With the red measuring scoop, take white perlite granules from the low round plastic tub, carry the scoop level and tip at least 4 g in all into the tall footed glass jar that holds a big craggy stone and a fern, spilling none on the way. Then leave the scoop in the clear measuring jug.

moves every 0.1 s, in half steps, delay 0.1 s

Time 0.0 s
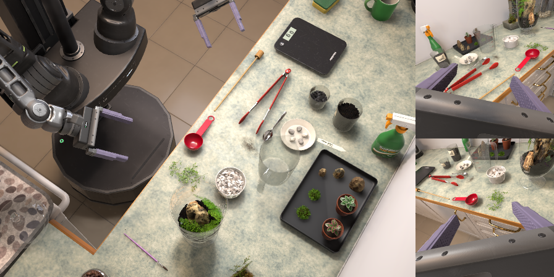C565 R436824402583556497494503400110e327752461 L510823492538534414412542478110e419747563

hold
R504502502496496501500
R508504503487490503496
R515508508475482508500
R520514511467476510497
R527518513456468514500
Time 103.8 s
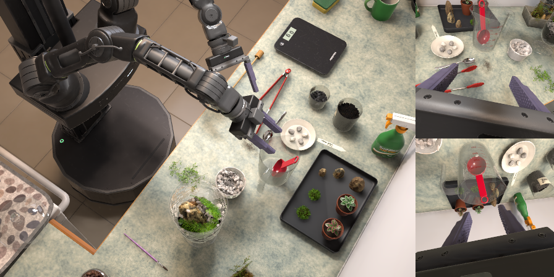C565 R539807395566572478534497594060e422770456 L520833442534562429410500457108e448749546

R429476522501500502505e451452547
R439488518e456462535
R455494512e467476523
R475498505 L499498498
R490498501
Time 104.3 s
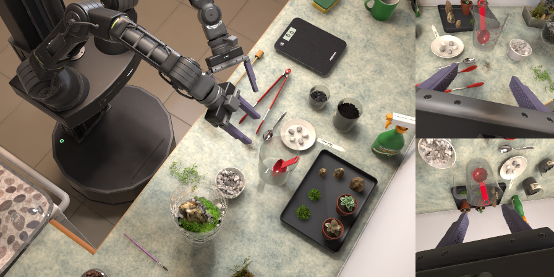C565 R525802400566572478535497594070e412760465 L520833442534562429410500457108e448749546

hold
R497498500
hold
hold
hold
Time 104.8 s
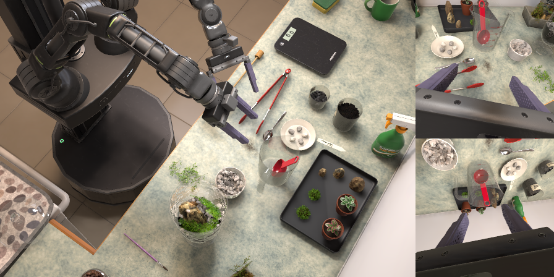C565 R524802400565572478535498594070e412760465 L520833442534561429410500457108e448749546

hold
hold
hold
hold
hold
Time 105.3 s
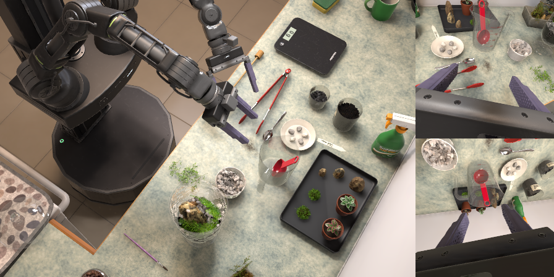C565 R524802400565572478535498594070e412760465 L520833442534561429410500457108e448749546

hold
hold
hold
hold
hold
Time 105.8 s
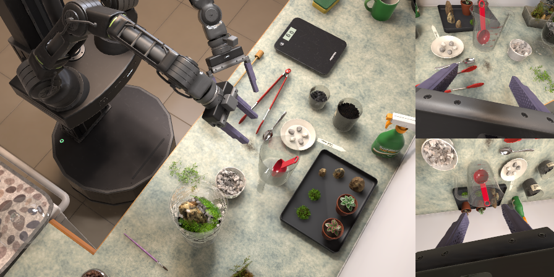C565 R525802400565572478535498594070e412760465 L520833442534561429410500457108e448749546

hold
hold
hold
hold
hold
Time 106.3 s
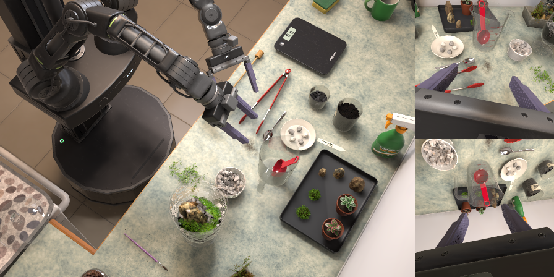C565 R524802400565572478535498594070e412760465 L520833442534561429410500457108e448749546

hold
hold
hold
hold
hold
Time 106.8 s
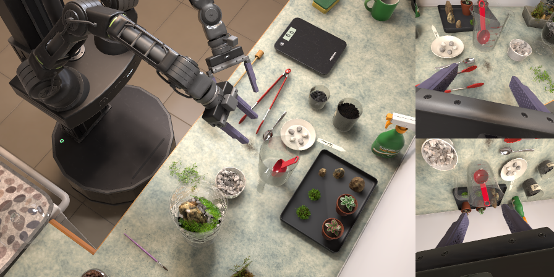C565 R524802400565572478535498594070e412760465 L520833442534561429410500457108e448749546

hold
hold
hold
hold
hold
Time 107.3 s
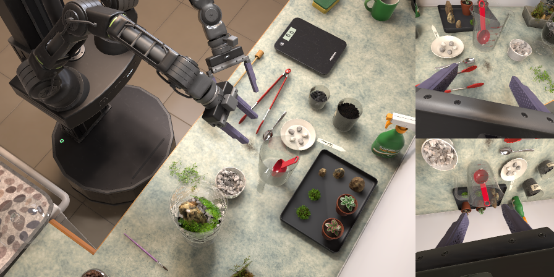C565 R525802400565572478535498594070e412760465 L520833442534561429410500457108e448749546

hold
hold
hold
hold
hold
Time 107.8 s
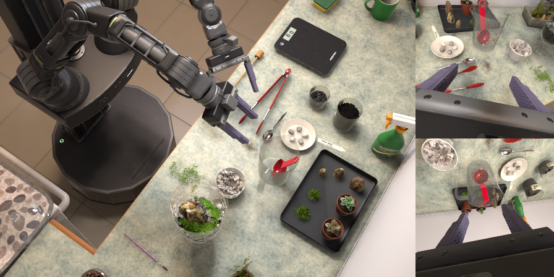C565 R524802400565572478535498594070e412760465 L520833442534561429410500457108e448749546

hold
hold
hold
hold
hold
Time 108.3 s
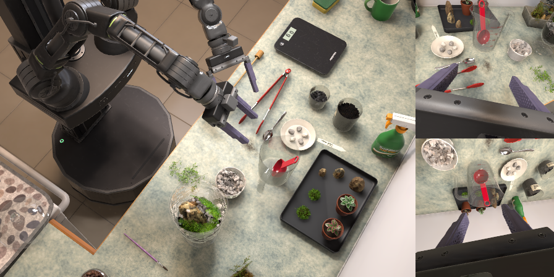C565 R524802400565572478535498594070e412760465 L520833442534561429410500457108e448749546

done
